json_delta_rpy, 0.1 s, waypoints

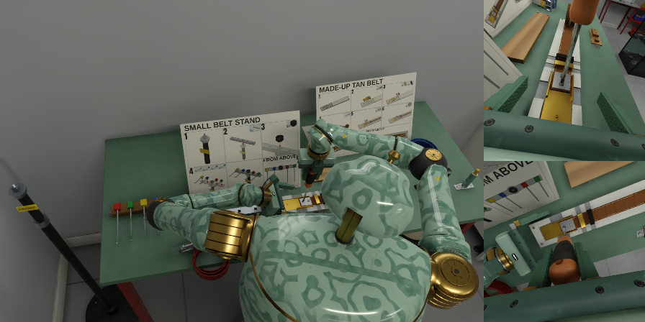R 432 54 179, 0 0 -100, 27 -96 0, 33. L 412 84 42, 35 -84 -42, -92 -38 0, 110. Base. Camera -340 147 1188, 61 11 -79, 21 -98 3

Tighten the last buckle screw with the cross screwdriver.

{"right": {"position": {"x": -0.7, "y": -1.6, "z": -2.4}, "rotation": {"roll": -0.1, "pitch": -0.1, "yaw": -43.0}, "grip": 0.00}, "left": {"position": {"x": -0.3, "y": 0.2, "z": 0.2}, "rotation": {"roll": 0.3, "pitch": 0.1, "yaw": 0.1}}, "base": {"forward": 0.2, "left": 0.0, "turn_left": 0.0}}
